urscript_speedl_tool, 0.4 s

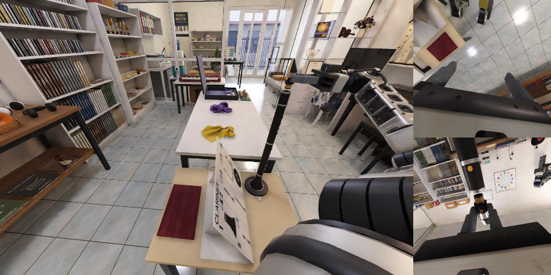R 279 92 475, -99 -4 13, -13 0 -99, 24. L -314 125 44, 0 100 0, -80 0 -60, 110. Base. Camera 655, 0 57 82, 100 0 0

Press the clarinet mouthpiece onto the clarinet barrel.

speedl(in_tool([0.004, 0.000, 0.001, 0.00, 0.00, 0.00]), a=5) # right
rq_move(253) # right
speedl(in_tool([0.000, 0.000, 0.000, 0.00, 0.00, 0.00]), a=5) # left
rq_move(0) # left
set_base([0.000, 0.000, 0.000])
